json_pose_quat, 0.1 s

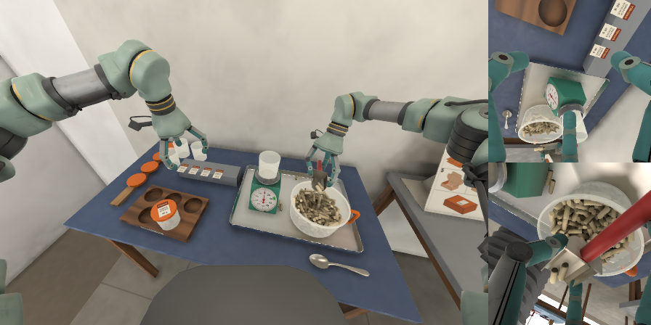R 538 -255 958, -27 28 -92, -32 -93 -19, 88, tips 0 -11 147, 67 40 145, -53 42 145. L 514 180 1068, 16 -7 -98, 80 60 9, 96, tips 0 56 146, 48 -28 146, -49 -28 146. Base. Head 0 40. Camera 112 0 1369, 76 0 -65, 0 -100 0
{"right": {"position": [0.538, -0.255, 0.958], "rotation": [0.123, -0.969, 0.143, 0.157], "gripper": 0.088, "thumb": [0.000, -0.011, 0.147], "index": [0.067, 0.040, 0.145], "middle": [-0.053, 0.042, 0.145]}, "left": {"position": [0.514, 0.180, 1.068], "rotation": [0.087, 0.447, 0.890, 0.004], "gripper": 0.096, "thumb": [0.000, 0.056, 0.146], "index": [0.048, -0.028, 0.146], "middle": [-0.049, -0.028, 0.146]}, "base": [0.000, 0.000, 0.000], "head": [0.000, 0.699]}

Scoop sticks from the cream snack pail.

{"right": {"position": [0.537, -0.271, 0.962], "rotation": [0.150, -0.926, 0.322, 0.132], "gripper": 0.074, "thumb": [0.000, 0.012, 0.133], "index": [0.066, 0.031, 0.146], "middle": [-0.048, 0.021, 0.147]}, "left": {"position": [0.514, 0.180, 1.069], "gripper": 0.097, "thumb": [0.000, 0.057, 0.146]}, "head": [0.001, 0.699]}
